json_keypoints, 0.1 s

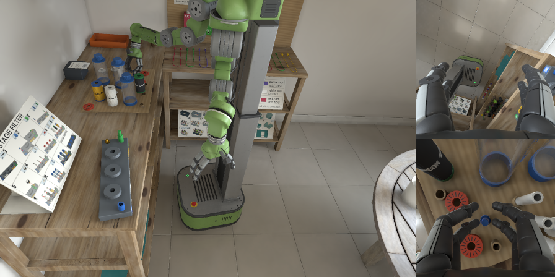R 456 -520 62, 21 37 -90, 87 -50 0, 23, tips 18 -19 147, 18 20 147, -18 20 147, -18 -20 147. L 180 509 222, 0 0 -100, 98 20 0, 126, tips 18 74 147, 18 -74 147, -18 -74 147, -18 74 147. Base. Camera 394 1113 965, -22 -70 -68, -97 22 8
{"right": {"points": [431.1, -564.4, 170.2, 437.9, -509.4, 61.7, 475.0, -530.5, 61.6], "thumb": [18.4, -19.1, 146.7], "index": [18.4, 19.6, 146.9], "middle": [-18.4, 19.7, 146.8], "ring": [-18.4, -19.7, 146.6]}, "left": {"points": [180.0, 509.7, 342.2, 251.6, 523.7, 222.2, 108.3, 495.2, 222.2], "thumb": [18.4, 74.0, 146.6], "index": [18.4, -74.1, 146.5], "middle": [-18.4, -74.1, 146.5], "ring": [-18.4, 74.1, 146.5]}, "base": [0.0, 0.0, 0.000]}

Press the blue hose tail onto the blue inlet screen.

{"right": {"points": [430.7, -564.0, 165.9, 438.7, -509.8, 57.3, 473.8, -529.9, 57.3], "thumb": [18.4, -18.7, 146.8], "index": [18.4, 18.2, 146.9], "middle": [-18.4, 18.2, 146.8], "ring": [-18.4, -18.3, 146.6]}, "left": {"points": [179.9, 510.0, 342.1, 251.5, 523.9, 222.1, 108.2, 495.3, 222.2]}, "base": [0.1, 0.1, 0.000]}
